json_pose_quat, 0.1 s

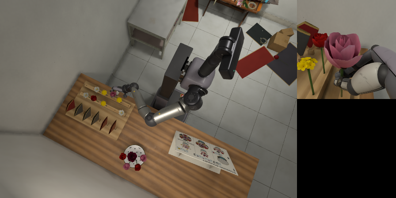R -465 -313 140, -25 -73 -64, -97 22 13, 0, tips 12 31 104, 18 39 104, 4 43 105, -11 38 102. Base. Camera -76 -488 1427, -10 21 -97, 90 45 1
{"arm": {"position": [-0.465, -0.313, 0.140], "rotation": [0.367, 0.585, -0.690, 0.217], "gripper": 0.000, "thumb": [0.012, 0.031, 0.104], "index": [0.018, 0.039, 0.104], "middle": [0.004, 0.043, 0.105], "ring": [-0.011, 0.038, 0.102]}, "base": [0.000, 0.000, 0.000]}

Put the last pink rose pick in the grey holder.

{"arm": {"position": [-0.447, -0.326, 0.166], "rotation": [0.344, 0.605, -0.685, 0.217], "thumb": [0.013, 0.040, 0.102], "middle": [0.004, 0.041, 0.104]}}
